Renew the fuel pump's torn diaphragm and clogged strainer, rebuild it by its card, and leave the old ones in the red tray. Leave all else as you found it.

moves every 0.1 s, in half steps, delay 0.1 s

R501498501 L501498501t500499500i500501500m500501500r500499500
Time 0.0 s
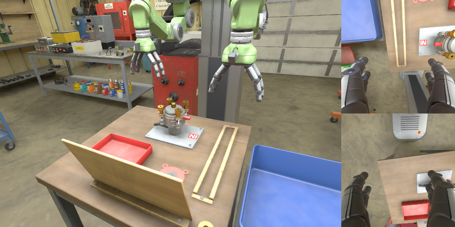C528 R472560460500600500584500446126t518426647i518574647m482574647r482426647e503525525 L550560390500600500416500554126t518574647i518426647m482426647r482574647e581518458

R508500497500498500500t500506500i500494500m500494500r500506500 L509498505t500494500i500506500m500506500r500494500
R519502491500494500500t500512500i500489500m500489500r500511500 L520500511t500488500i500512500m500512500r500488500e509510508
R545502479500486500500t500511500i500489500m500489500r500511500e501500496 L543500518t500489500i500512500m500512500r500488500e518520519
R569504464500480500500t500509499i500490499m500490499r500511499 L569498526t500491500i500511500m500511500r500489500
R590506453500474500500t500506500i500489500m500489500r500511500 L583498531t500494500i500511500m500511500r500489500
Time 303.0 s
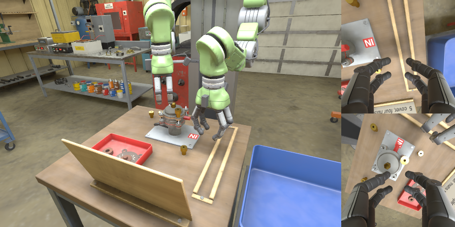C528 R491567400500600500508500400031t518476647i518524647m482522646r482478646e492532473 L526586373501600500574499433032t518524647i518476646m482477646r482524647e566540436

R400526554501434501500 L412536506499538501500
R400526554501432501500 L431528504499530501500
R401526556501432501500 L453518503500520503500
R406524554500436503500 L473510502500512503500
R418520547500444503500 L490504502499506501500
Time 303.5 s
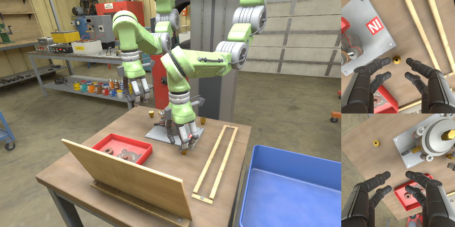C528 R463573414501600500565499424032t518476647i518524647m482524647r482476647e487533484 L504595373501600501550500413032t518524647i518476646m482477646r482524647e555539430

R435516538501454501500
R454512526501468501500
R474508516500480503500 L501498501
R490502507
R497500503500498500500
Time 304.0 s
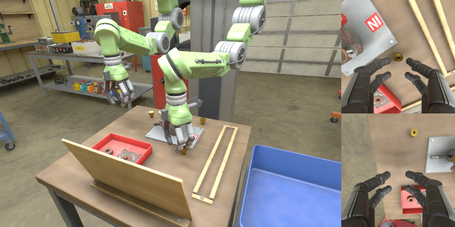C528 R447578423500600500589500454032t518476647i518524647m482524647r482476647e484533488 L503596373501600500548500412032t518524647i518476646m482477646r482524647e555539430

R501498501
hold
hold
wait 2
R503498500
hold
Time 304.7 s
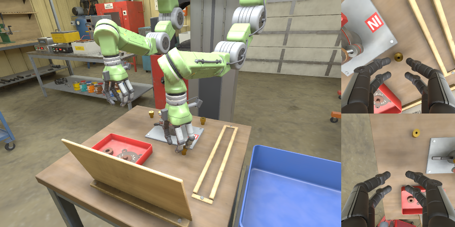C528 R446578423501600500589499455032t518476647i518524647m482524647r482476647e484532488 L503596373501600500548500412032t518524647i518476646m482477646r482524647e555539430

hold
Re506456508
hold
L501506501499502501500
L503520500
L504528501500502500500
L501526501
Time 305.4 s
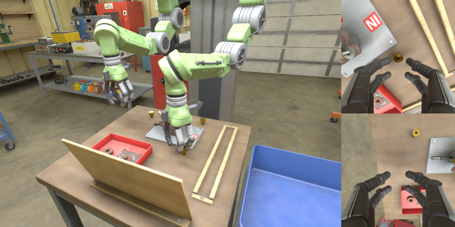C528 R447578423501600500589499455032t518476647i518524647m482524647r482476647e484532488 L503598373500600500547500412032t518524647i518476646m482477646r482524647e555540430

L501518501
L501506501
hold
hold
hold
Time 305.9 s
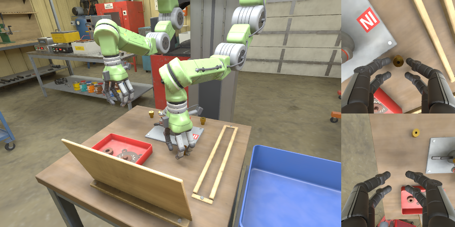C528 R447578423501600500589499455032t518476647i518524647m482524647r482476647e484532488 L503602373500600500547500412032t518524647i518476646m482477646r482524647e555541430

Lt500496500i500502500m500502500r500497500
Lt500494500i500508500m500504500r500495500
L501498501500502500500t500494500i500504500m500504500r500495500
Lt500494500i500504500m500504500r500495500
Lt500495500i500504500m500504500r500495500
L501498501500498500500m500504500r500496500
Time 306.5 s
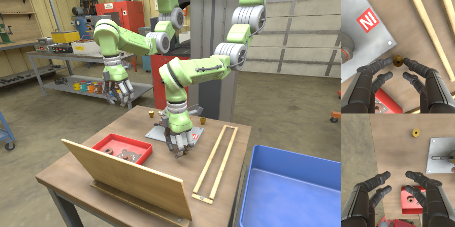C528 R447578423501600500589499455032t518476647i518524647m482524647r482476647e484532488 L503602373500600500546500411020t518517647i518481646m482481646r482518647e555541430

L501486501t500498499i500501500m500501500r500499500
L501470501t500492496i500510496m500508497r500491496
L500452503t500486494i500519492m500516493r500483492
L500440506t500483493i500524489m500521491r500479490
L500432508t500483493i500524489
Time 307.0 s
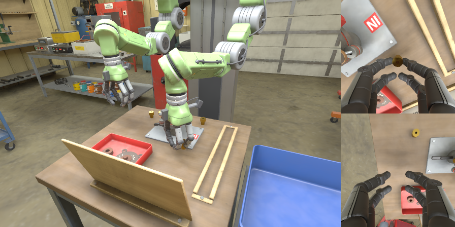C528 R447578423501600500589499455032t518476647i518524647m482524647r482476647e484532488 L503594373500600500547500412016t518515646i518483646m482492642r482505642e555540430

L499426513500498500500i500525489
L498424520500496500500t500485493i500523490m500510495r500490495
L495424528500494500500t500486494i500521491m500508496r500492496
L492424541501492499500t500487495i500520492m500507497r500493498
L488430557501490499500t500488495i500519493m500506498r500494498
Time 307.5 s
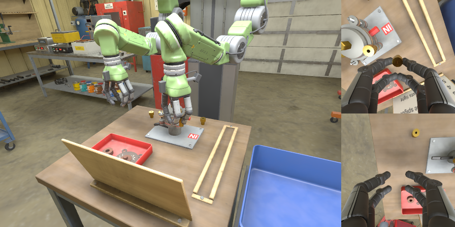C528 R447578423501600500589499455032t518476647i518524647m482524647r482476647e484532488 L502574378500600499550499413016t518514646i518482646m482493642r482505642e555534431

L483444577501486499500i500518493r500494498
L479460596503482500500t500489496i500517494m500504498r500496498
L480480607503480500500t500490497i500515495m500503499r500497499
L480498610501480499500t500491496i500514495m500502499r500498499
L482518595501484499500t500492497i500512496m500501500r500499500
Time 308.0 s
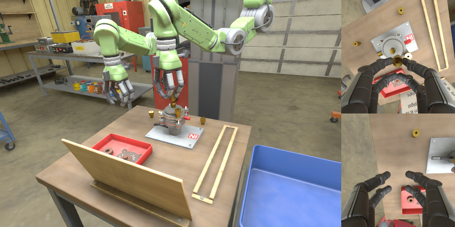C528 R447578423501600500589499455032t518476647i518524647m482524647r482476647e484532488 L495563405500600499564499423016t518515647i518482646m482493643r482505643e557529443

L484534573501486501500t500493498i500510497m500498501r500502501
L492538541t500494498i500508497m500497501r500503501
L498532517t500495498m500497501r500503501
L500518506t500496498i500506498m500496501r500504501
Li500505498r500504501
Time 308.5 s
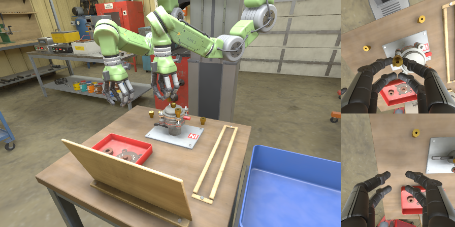C528 R446578423501600500589499455032t518476647i518524647m482524647r482476647e484532488 L493571415499600500568500427017t518515647i518482647m482489644r482509644e558536447

Lt500494498i500508497m500500499r500501500
Lt500491497i500513496m500506498r500495498
Lt500487494i500519492m500512495r500488495
Lt500485494i500522491m500513495r500486494
L504500501t500486494i500519492m500508496r500492496
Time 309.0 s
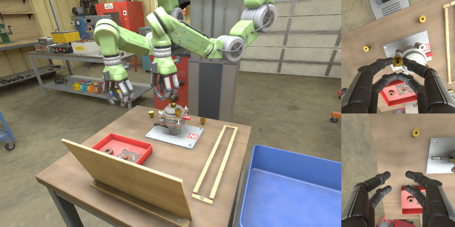C528 R447578423501600500589499455032t518476647i518524647m482524647r482476647e484532488 L493571415499600500568500427016t518514647i518483646m482493643r482505642e558536447

L506500500t500488495i500517493m500505498r500495498
Lt500490496i500515494m500503499r500497499
Lt500491497i500514495m500501500r500498500e510454504
Lt500492497i500513496r500499500e510454504
Lt500492497i500512496m500500499r500499500e510454504
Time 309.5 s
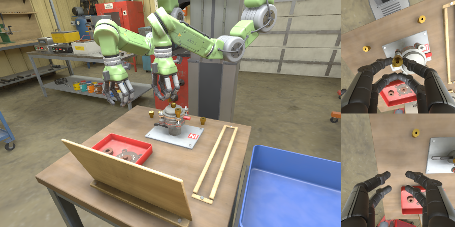C528 R447578423501600500589499455032t518476647i518524647m482524647r482476647e484532488 L493572415499600500568500427016t518515647i518483646m482493643r482506643e558536447

Lt500492497i500511496m500499500r500501500
hold
L501502501t500493498i500510497m500499501
L501510501
L503514500500498500500r500501500
L503514500t500494498i500509497m500499500r500502501
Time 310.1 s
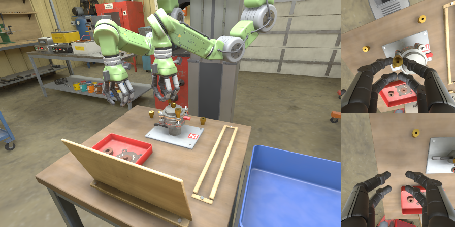C528 R447578423501600500589499455032t518476647i518524647m482524647r482476647e484532488 L493573415500600500568500427017t518515647i518482647m482491644r482507643e558537447

L500510500t500495498i500507498m500497501r500503502
L501504501t500496498i500506498m500496501r500504501
Lt500497498i500505498m500496501r500504501e501490499
Lt500497499
Lt500494498i500510497m500503499r500497499
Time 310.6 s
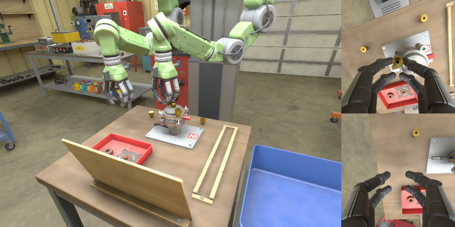C528 R447578423501600500589499455032t518476647i518524647m482524647r482476647e484532488 L493575415500600500569500428018t518515647i518482647m482487645r482511645e558538447

Lt500489496i500516494m500510496r500490496
L501500501500504500500t500483493i500524490m500517492r500483492
L501500501500510500500t500484493i500523490m500514494
L497498506500536500500t500487495i500519492m500507497r500493497
L495498512500578500500t500489496i500516494m500504499r500496499
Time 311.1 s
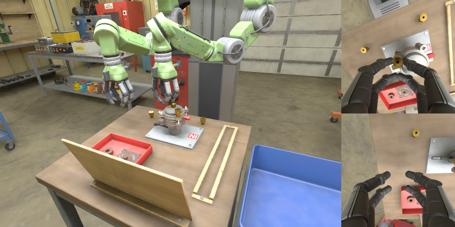C528 R447578423501600500589499455032t518476647i518524647m482524647r482476647e484532488 L493575415500600500564500423016t518514647i518483646m482493642r482505642e558538447

L495500517500606500500t500491497i500513495m500501500r500499500
L499500518500614500500t500493497i500511496m500499500r500501500
L502498518500616500500t500494498i500509497m500497501r500503501
L505500518500616500500t500495499i500507498m500496502r500504502
L511500518499616501500t500495498m500497501r500503501
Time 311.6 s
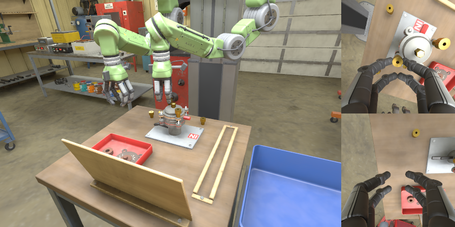C528 R446578423501600500589499455032t518476647i518524647m482524647r482476647e484532488 L492575419500600500469500405017t519515647i518482646m482491644r482507643e560533449

L513500515500616500500i500509497m500499500r500501500
L516500512500616500500t500495498i500507498m500499500r500501500
L519500509500616500500
L520500505500618500500t500492497i500512496m500504499r500496499
L520500502500616500500t500491497i500514495m500505498r500494498
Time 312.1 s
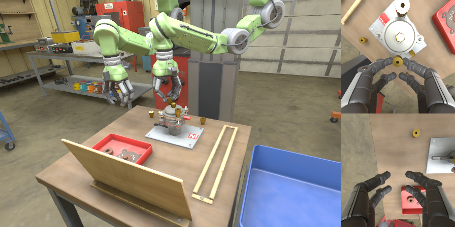C528 R447578423501600500589499455032t518476647i518524647m482524647r482476647e484532488 L495575422500600500404500474017t519515647i518482647m482489644r482509644e564530451

L520498496500616500500m500505498
L520498494500616500500i500512496m500502499r500498499
L517500491500616500500t500493497i500510496m500499500r500501500e510490501
L514500488500616500500t500494498i500508497m500497501r500503501e504498498
L511500485500618500500t500496498i500506498m500496502r500505502
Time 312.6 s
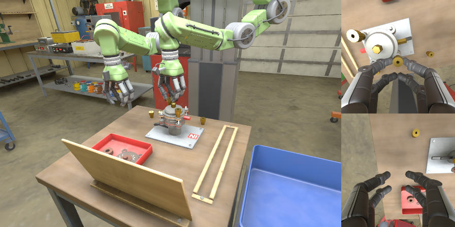C528 R447578423501600500589499455032t518476647i518524647m482524647r482476647e484532487 L499575421500600500432500574017t519515647i518483646m482492643r482506643e569525453

L508500483500616500500t500495498i500508498m500498501r500503501e498494496
L504498487500590500500t500493498i500510497m500501500r500499500e496496496
L503498494500544500500t500490496i501513495m500505497r500494497
Li501515494m500507497r500493497
L501500501i501513495m500504498r500497498
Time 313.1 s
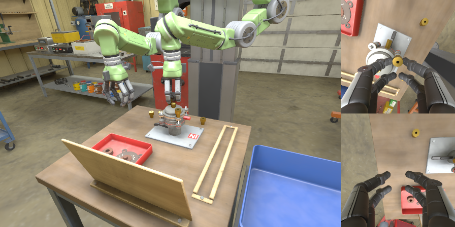C528 R447578423501600500589499455032t518476647i518524647m482524647r482476647e484532488 L501575418500600500511500599017t519515647i518483646m482490644r482508644e569524452

Lt499492497i501512496m500501500r500499500
Lt500496499i500506498
L500498500500494500500t501500500i500501500m500499500r500499500
L502498504499466499500t500501500i500499500r500501500
L500498511499424499500t500501500i500498500m500498500r500502500
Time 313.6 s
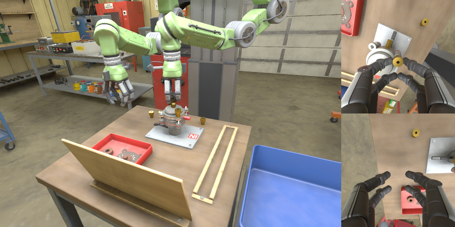C528 R447578423501600500589499455032t518476647i518524647m482524647r482476647e484532488 L501575418500600500506500600019t519517647i518482646m482491643r482506643e569524452

L498500517500394500500t500501499i500497500m500498500r500503500
L492498517499384501500t500502499i500497500m500497500r500503500
L491498516500384500500t500502499m500497500r500503500
L489500512500384500500i500499500m500497501r500505501
L486500509500382500500i500501500m500495502r500507502
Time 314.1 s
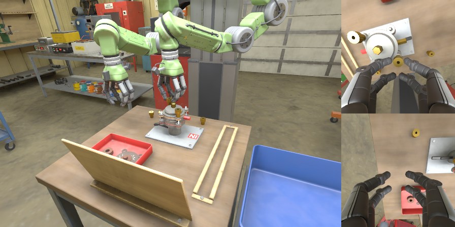C528 R447578423501600500589499455032t518476647i518524647m482524647r482476647e484532488 L498575422500600500413500550026t519520647i518479647m482488643r482511643e567530452

L485500508500382500500m500494503r500508503
L485500505500384500500i500501500m500494502r500507502
L484498499499384501500
L484498493499382501500m500497501r500503501
L487498491500382500500
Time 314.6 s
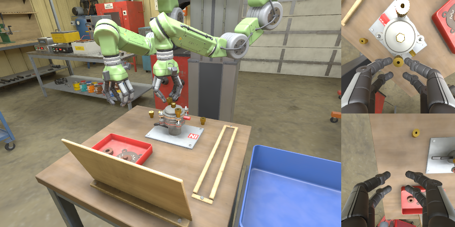C528 R447578423501600500589499455032t518476647i518524647m482524647r482476647e484532488 L494575422500600500411500454025t519521647i518480646m482481646r482519646e563534451

L490500488500384500500
L494500486500384500500
L498498485500384500500
L501498484499384501500
L504498484499382501500
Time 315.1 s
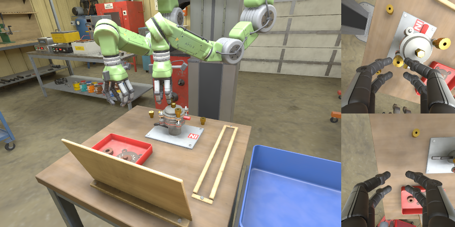C528 R447578423501600500589499455032t518476647i518524647m482524647r482476647e484532488 L492575418500600500501500400025t519521647i518480646m482480647r482520647e558539448

L509500484500384500500
L509500487500410500500
L505498494500456500500
hold
Le514464505
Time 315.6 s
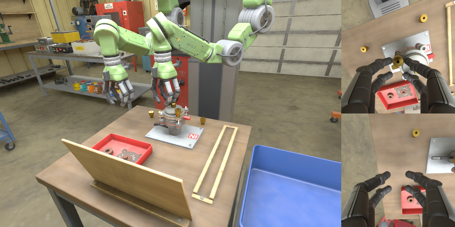C528 R447578423501600500589499455032t518476647i518524647m482524647r482476647e484532488 L493575415500600500569500428025t519521647i518480646m482480647r482520647e557540446

Le514466505
hold
hold
L500500503500504500500t500495500i500505500m500505500r500495500
L500500503500508500500
L502500504500512500500t500495500i500505500m500505500r500495500
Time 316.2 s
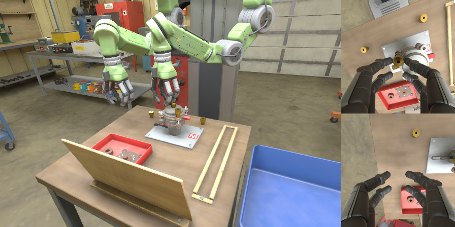C528 R447578423501600500589499455032t518476647i518524647m482524647r482476647e484532488 L493575415501600500568500426021t519518647i518482647m482482647r482518647e557540446

L502498504500520500500t500497499i500505498m500505498r500495498
L499498510500556500500t500491496i500514494m500513494r500487494
L496500516500594500500t499485493i500523489m500520490r500480490
L496498519501612501500t499484493i500524489m500518491r500482491
L501498520501614501500t500483493i500524489m500514494r500486494
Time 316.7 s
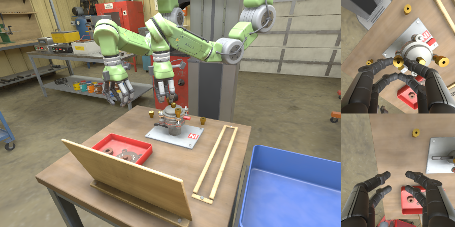C528 R446578423501600500589499455032t518476647i518524647m482524647r482476647e484532488 L492575417501600500521500402016t519516646i518484646m482494642r482506642e558539447

L505498518499616501500
L509498517499616501500
L513498515500614500500
L515498514500614500500
L516498509500616500500t500485493i500522490m500511494r500489494
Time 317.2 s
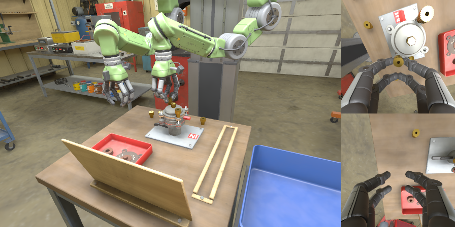C528 R446578423501600500589499455032t518476647i518524647m482524647r482476647e484532488 L494575422500600500416500445016t519516646i518484646m482495643r482506643e562534450

L519498506500616500500t499486494i500521491m500510495r500490495
L520498502500614500500i500520492m500509496
L520498499500616500500r500491496
L518498495500616500500t500487495
L517498491500616500500i500519492m500508496
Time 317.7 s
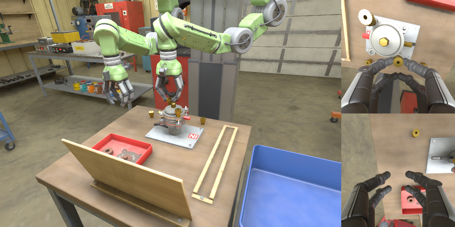C528 R447578423501600500589499455032t518476647i518524647m482524647r482476647e484532488 L498575422500600500408500540016t518516646i518484646m482494643r482506643e567530452

L514498488500614500500r500492496
L511498485499616501500t500488495i500518493m500507497r500493497
L508498486499614501500i500517493m500506497
L504498484500606500500t500489495r500494497
L501498490500568500500t500489496i500516494m500505497
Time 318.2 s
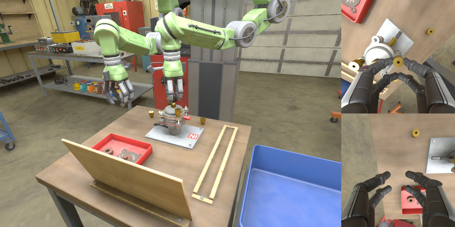C528 R447578423501600500589499455032t518476647i518524647m482524647r482476647e484532488 L501575419500600500491500600016t518516646i518484646m482494643r482506643e569524452

Le499504499
Lt500488495i499517493m500507497r500493497
Li499517493
Lt500487495
L501498501i499518493
Lt500494498i500509497m500504498r500496498
L501498501500494500500t500501500i500501500m500500499r500499500
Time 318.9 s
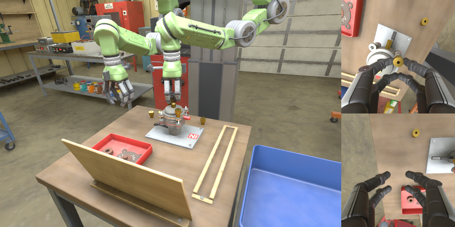C528 R447578423501600500589499455032t518476647i518524647m482524647r482476647e484533487 L501575418500600500511500599016t519516646i518484646m482494643r482506643e569523452

L502498507500466500500i500499500m500499500r500501500
L500498514500424500500t500501500i500498500m500498500r500502500
L498500517500394500500t500502500i500498500m500498500r500503500
L495500517500384500500t500502500i500498500m500497500r500503500
L492500517500382500500t500502499i500498499
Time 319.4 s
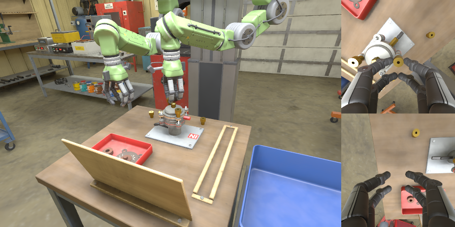C528 R447578423501600500589499455032t518476647i518524647m482524647r482476647e484533487 L500575420500600500462500593022t518519647i518481647m482492643r482508643e569526452

L489500515500384500500t500501500m500495501r500505501
L486498509500384500500i500499500m500493502r500508502
L483498506500382500500m500492502r500508502
L485500502500382500500m500494502r500507502
L484500499500384500500m500496502
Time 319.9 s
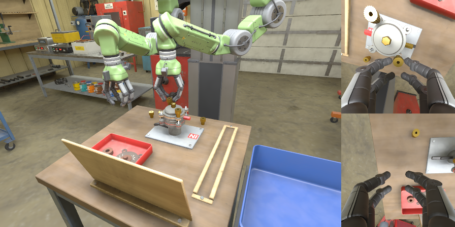C528 R447578423501600500589500455032t518476647i518524647m482524647r482476647e484533487 L496575423500600500400500508025t518521647i518479646m482484645r482516645e565532452

L486498495500384500500
L487498491500384500500m500498501e483504492
L490500488500382500500e484500491
L494500486500382500500
L497498483500382500500e490500493
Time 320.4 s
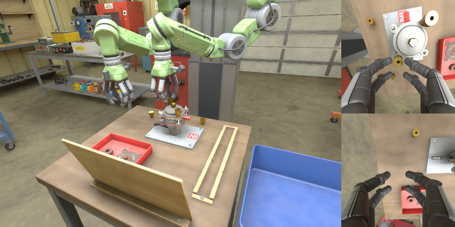C528 R447578423501600500589499455032t518476647i518524647m482524647r482476647e484533488 L492575420500600500458500409025t518521647i518479647m482480647r482520646e559536449

L499498483500384500500e496494493
L505500483500384500500e498498496
L509500484500384500500e503502497
L508496488499408501500e501504499
L506498497500456500500e499506499
